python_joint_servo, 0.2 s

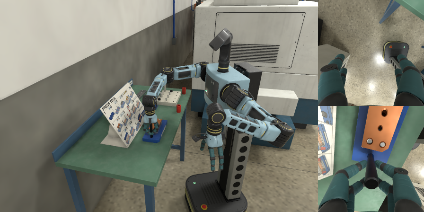R joints 90 3 -101 66 -85 80 72, 506 33 939, -1 -1 -100, -99 16 1, 12, tips 19 -14 130, 19 14 130, -19 6 128, -19 -5 128. L joints 121 110 -99 119 -89 113 -79, 299 482 1080, 0 0 -100, 0 -100 0, 112, tips 19 66 131, 19 -66 131, -19 -66 131, -19 66 131. Torso joints 732. Base. Camera 635 1180 1738, -14 -87 -47, -98 17 -3
right.servo_j([1.569, 0.045, -1.770, 1.152, -1.487, 1.396, 1.263])
right.gripper.move(0.012)
right.move_thumb(0.019, -0.014, 0.130)
right.move_index(0.019, 0.014, 0.130)
right.move_middle(-0.019, 0.006, 0.128)
right.move_ring(-0.019, -0.005, 0.128)
left.servo_j([2.116, 1.912, -1.725, 2.081, -1.550, 1.973, -1.384])
left.gripper.move(0.112)
left.move_thumb(0.019, 0.066, 0.131)
left.move_index(0.019, -0.066, 0.131)
left.move_middle(-0.019, -0.066, 0.131)
left.move_ring(-0.019, 0.066, 0.131)
torso.move(0.732)
base.move(0.000, 0.000, 0.000)

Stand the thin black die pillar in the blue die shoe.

right.servo_j([1.554, 0.039, -1.779, 1.140, -1.496, 1.382, 1.260])
right.gripper.move(0.000)
right.move_thumb(0.019, 0.000, 0.124)
right.move_index(0.019, -0.009, 0.119)
right.move_middle(-0.019, -0.009, 0.120)
right.move_ring(-0.019, 0.009, 0.120)
